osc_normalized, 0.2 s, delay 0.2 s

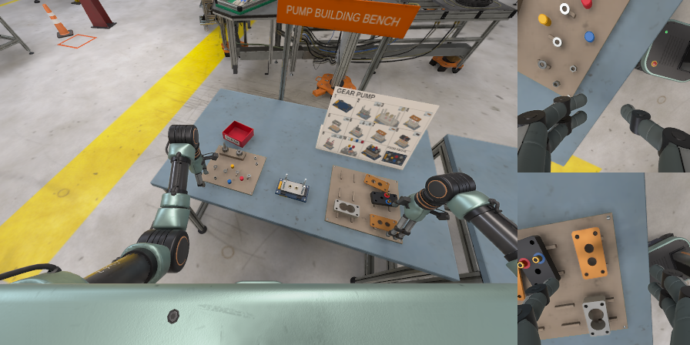R 367 -486 112, 0 1 -100, -91 42 0, 109, tips 0 -64 146, 12 63 147, -12 63 147. L 535 223 122, 0 1 -100, -98 -19 0, 40, tips 0 29 146, 12 -28 147, -12 -28 147. Base. Head 0 56. Camera 124 -2 777, 55 0 -83, 0 -100 0

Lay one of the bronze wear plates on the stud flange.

[0.015, -0.018, -0.053, 0.002, 0.002, -0.617, -0.34, 0.000, 0.025, 0.001, 0.000, -0.043, 0.001, 0.000, -0.043, 0.001, 0.000, 0.000, 0.000, 0.000, 0.000, 0.000, 0.37, 0.000, 0.000, 0.000, 0.000, 0.000, 0.000, 0.000, 0.000, 0.000, 0.000, 0.000, 0.000, 0.000, 0.000]
